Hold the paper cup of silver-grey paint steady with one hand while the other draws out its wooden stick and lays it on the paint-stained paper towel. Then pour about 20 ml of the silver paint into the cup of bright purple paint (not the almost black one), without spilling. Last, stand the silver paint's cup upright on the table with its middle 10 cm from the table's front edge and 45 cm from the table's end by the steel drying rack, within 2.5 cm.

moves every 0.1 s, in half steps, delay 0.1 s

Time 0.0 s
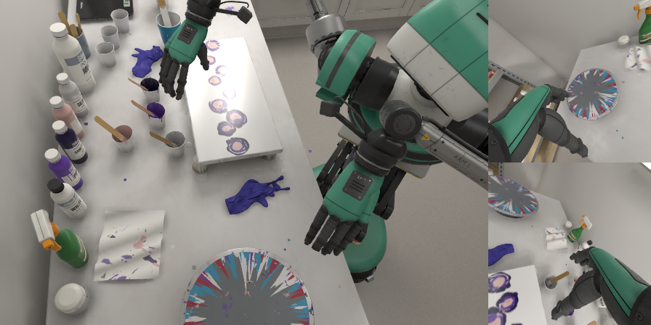C559 R475654397499600500446499416096t515488623i521606624m504606625r487607622l472604602e544626477 L545648306500600500554500584096t515512623i521394624m504394625r487393622l472396602e635621294

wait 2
Ri501500500r500489501l500498501
Ri502500500m501500500r500458494l502476507
Rm502500500r502436467l506446496
Rm502500500r503448447l507438468
Ri501500500r502475456l504461454
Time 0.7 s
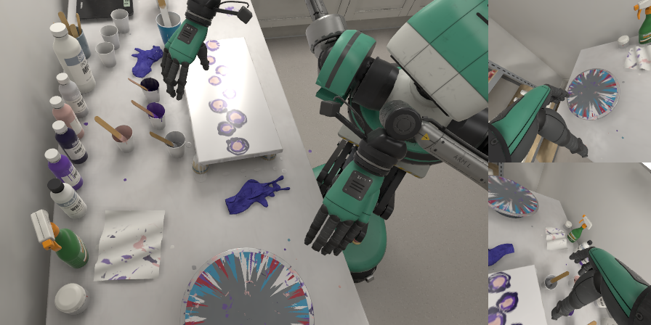C559 R475654397499600500446499416096t515488623i523605624m505606625r488564615l474579609e544626477 L545648306500600500554500584096t515512623i521394624m504394625r487393622l472396602e635621294

Rl502488462
hold
Ri500498501r500501495l501500494
R498506499498510499500t500505501i500495501m500495500e501504503
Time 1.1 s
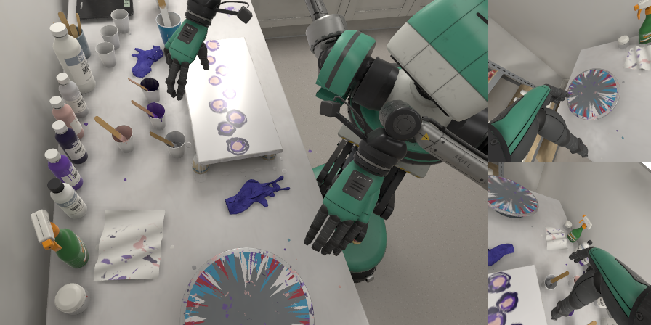C559 R475654397499600500446499416096t515488623i524605624m506606625r490539571l479539562e544626477 L545648306500600500554500584096t515512623i521394624m504394625r487393622l472396602e635621294

R495518498496524500500i500495501e505508504
R489530495492540499500t500504501m500495500e505514509
R485540494490554498500t500506501i500498500m500499500r500500499e502522510
R482546492487562499500t500501500i501500500m500499500e494526508
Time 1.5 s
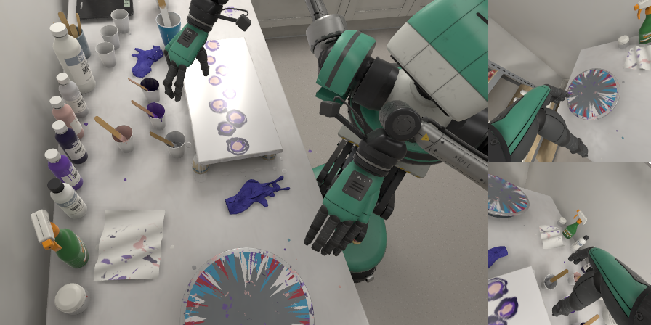C559 R474658396500600497434497425093t515492624i524600625m506602625r490540567l479539560e544628478 L545649306500600500554500584096t515512623i521394624m504394625r487393622l472396602e635621294

R482550492487564499500i500501500e495512502
R482548492487566499500i500501500e497484492
R484550493488566497500t500499500e492466483
R483548490487566499500e482466477
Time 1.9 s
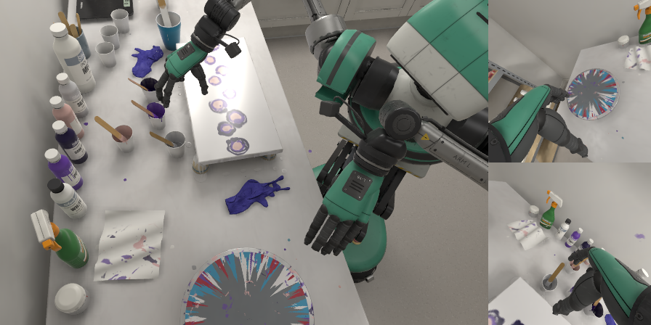C559 R470668394498599488408494462092t515494624i524601625m506601625r490540566l479539559e544629478 L545649306500600500554500584096t515512623i521394624m504394625r487393622l472396602e635621294

R482548492487566499500e468474473
R482550492488568497500e454484471
R482548492488568497500e442494468
R484548493487566499500e435506465
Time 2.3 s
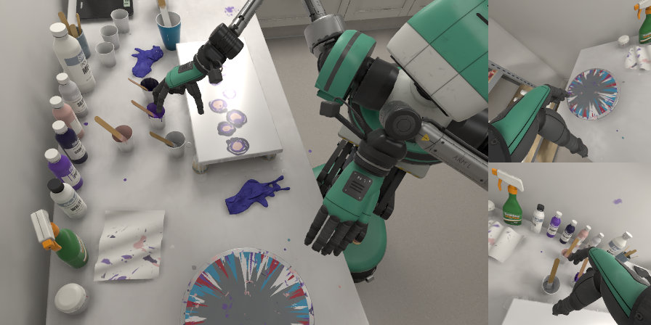C559 R466678392493598482400494507092t515493624i524600626m506601625r490540566l479539559e538624473 L545649306500600500554500584096t515512623i521394624m504394625r487393622l472396602e635621294

R484546493489564500500
R485542494489556500500
R488534493492546499500
R493520497494530499500
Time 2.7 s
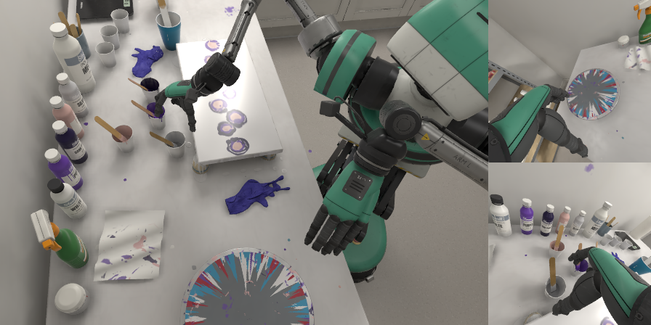C559 R463687390486597478413498550092t515493624i524600626m506601625r490540566l479539559e525627466 L545649306500600500554500584096t515512623i521394624m504394625r487393622l472396602e635621294

R498508499
R500500500 L502498501
hold
R500500500
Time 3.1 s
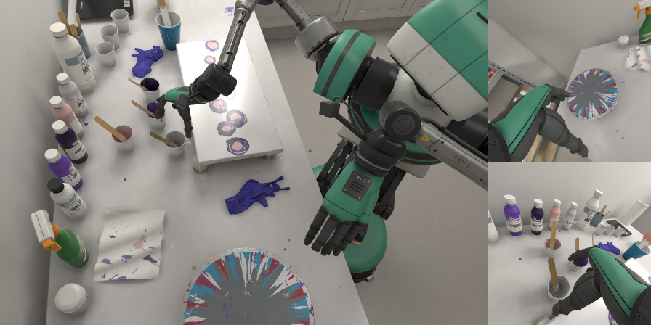C559 R462690390483596478421500561092t515493624i524600626m506601625r490540566l479539559e521629463 L545649306500600500554500584096t515512623i521394624m504394625r487393622l472396602e635621294

hold
hold
Re496522505
Re492542509
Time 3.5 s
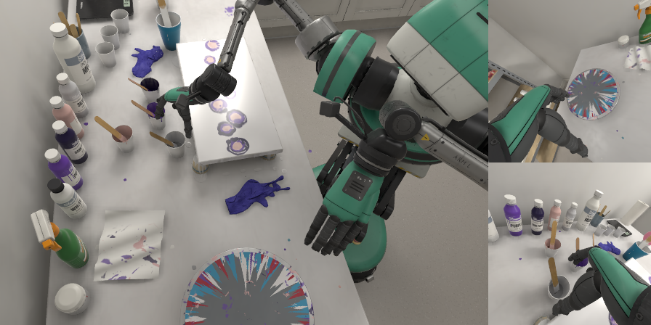C559 R461690390483596478420500561092t515493624i524600626m506601625r490540566l479539559e521629463 L545649306500600500554500584096t515512623i521394624m504394625r487393622l472396602e635621294

Re490548509
Re490546507
Re491544505
R501498498e490544502
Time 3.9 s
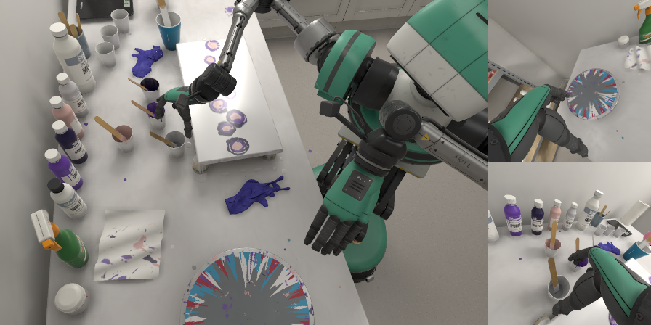C559 R461690390483596478420500561092t515493624i524600626m506601625r490540566l479539559e519638465 L545648306500600500554500584096t515512623i521394624m504394625r487393622l472396602e635621294

Re493536501
Re494534499
Re496532500
Re495530498
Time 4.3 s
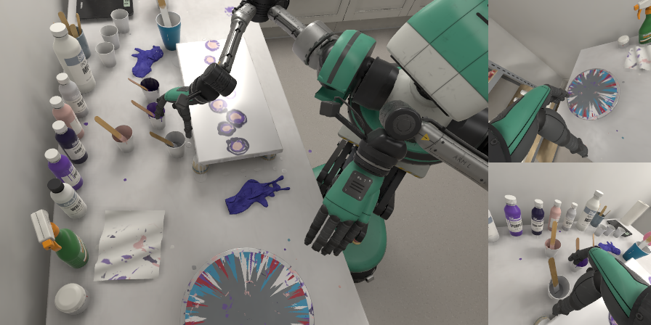C559 R461690390483596478420500561092t515493624i524600626m506601625r490540566l479539559e518645466 L545649306500600500554500584096t515512623i521394624m504394625r487393622l472396602e635621294

hold
hold
hold
hold
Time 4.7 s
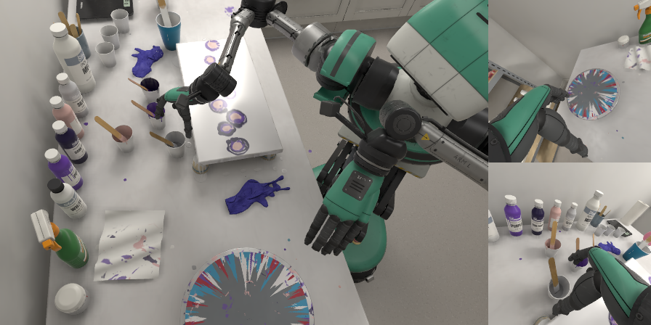C559 R461690390483596478420500561092t515493624i524600626m506601625r490540566l479539559e517649466 L545648306500600500554500584096t515512623i521394624m504394625r487393622l472396602e635621294

R499514502t500505500i500496500m500496500
R496530505i500495500m500495500
R495546507t500505500m500495500
R495552507t500505500i500496500m500495500
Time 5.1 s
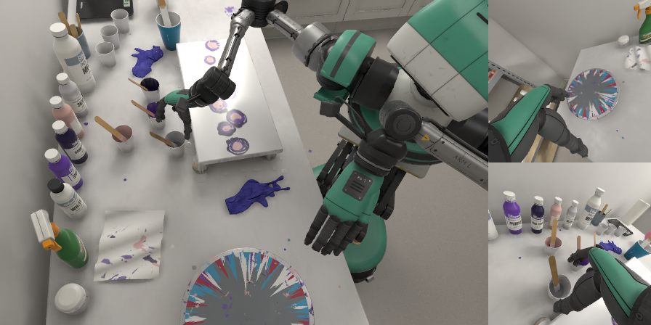C559 R461694390483596478420500561083t515498624i524596626m506597625r490540566l479539559e517649466 L545648306500600500554500584096t515512623i521394624m504394625r487393622l472396602e635621294

R498554505t500505500i500496500m500495500
R499548502t500505500i500496500m500495500
R500544500t500505500i500496500m500495500
R500540500t500505500i500496500m500495500
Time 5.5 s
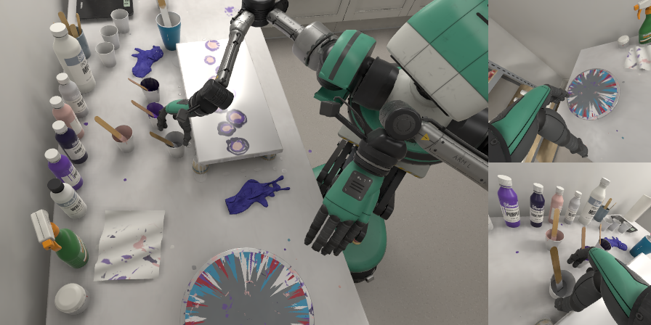C559 R460705391483596478420500561073t515503624i524591626m506591625r490540566l479539559e517648466 L545648306500600500554500584096t515512623i521394624m504394625r487393622l472396602e635621294

R502532501t500504500i500496500m500495500
R502524501t500504500i500496500m500495500
Rt500504500i500496500m500495500
R500504500503500499500t500504500i500496500m500495500
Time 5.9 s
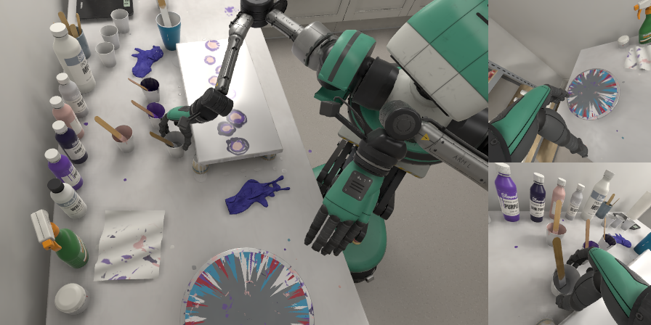C559 R460711391483596478420500561062t515508624i524586626m506585625r490540566l479539559e516648465 L545648306500600500554500584096t515512623i521394624m504394625r487393622l472396602e635621294

Rt500504500i500496500m500495500
Rt500504500i500496500m500495500
Rt500504500i500495500m500495500
Rt500499500i500495500m501500500
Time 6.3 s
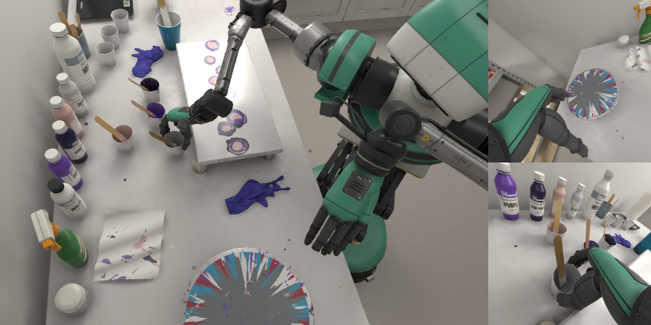C559 R460711391484596479420500561054t515512624i524582626m506580625r490540566l479539559e516649465 L545649306500600500554500584096t515512623i521394624m504394625r487393622l472396602e635621294

Rt500502500i500499500m500499500
Rt500507499i500499499m500498499r500500498l500501498
Rt500509499m500497499r500500497l501500497
Ri500497499m500496499l501500497
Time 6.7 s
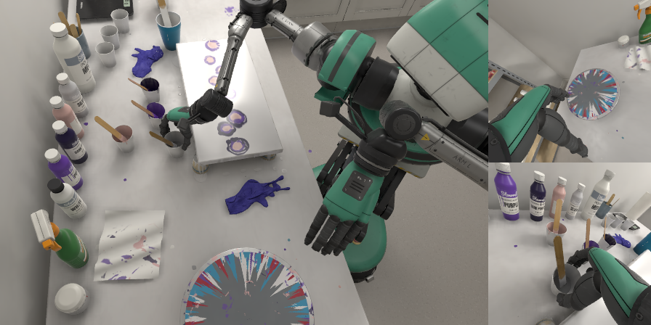C559 R460711391484596479420500561053t515512624i524581625m506579625r490540565l479539558e516649465 L545648306500600500554500584096t515512623i521394624m504394625r487393622l472396602e635621294

Ri500496500m500495499r500500497l501500498
Rr500500497l500500498
Rl500500498
Rr500500497l500501498
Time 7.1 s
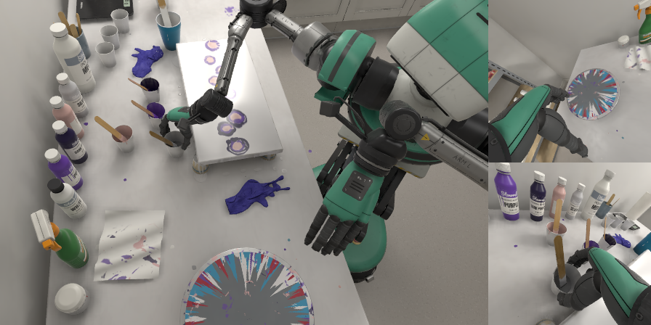C559 R460711391484596479420500561051t515513624i524580625m506578625r490540562l479539555e516649465 L545648306500600500554500584096t515512623i521394624m504394625r487393622l472396602e635621294

hold
hold
R500484500t501506500i499497500r500501498l500501499 L497506503502498505500t500495501i500505501m500506500r500506500l500504502
R501468498 L493516506505496513500t500490501i500510501m500510500r500510500l500507504
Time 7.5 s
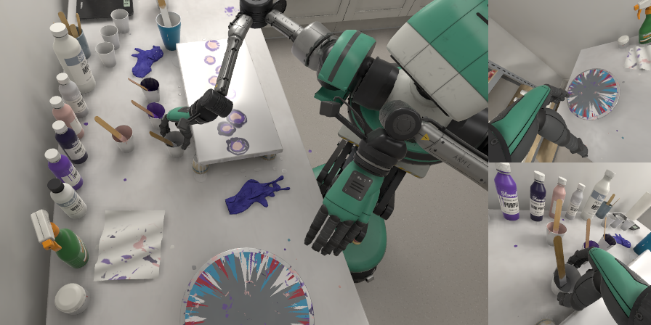C559 R460711391484596479420500561050t515514624i524580625m506578625r490540560l479540554e516649465 L545649306500600500554500584096t515512623i521394624m504394625r487393622l472396602e635621294

R504452486500496500500 L488526508509494519500t500488503i500507502m500505500r500506500l500504502
R510448467500490500500 L485532509511492525500t500498500i500501500r500501500l500498499
R521470433498478499500r500502499 L483540508513492530500t500499500i500501500m500501500r500502500l501500500
R529500404500468500500 L480544511514490532500t500486501i500508501m500505500l500502501
